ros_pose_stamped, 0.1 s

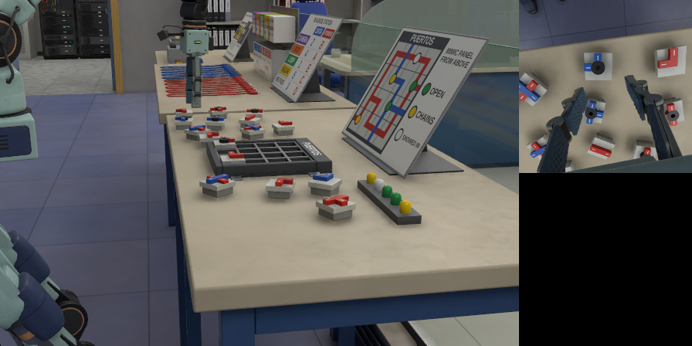R 547 280 931, -4 0 -100, 12 99 0, 62. Base. Camera -15 -1394 1217, 40 88 -27, 91 -41 0
pose: {position: {x: 0.5473, y: 0.2799, z: 0.9312}, orientation: {x: -0.060, y: -0.998, z: 0.000, w: 0.020}}
gripper: {position: 0.0619}
base: {forward: 0.0000, left: 0.0000, turn_left: 0.000}

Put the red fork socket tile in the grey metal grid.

pose: {position: {x: 0.5531, y: 0.3298, z: 0.9292}, orientation: {x: -0.052, y: -0.999, z: -0.001, w: 0.010}}
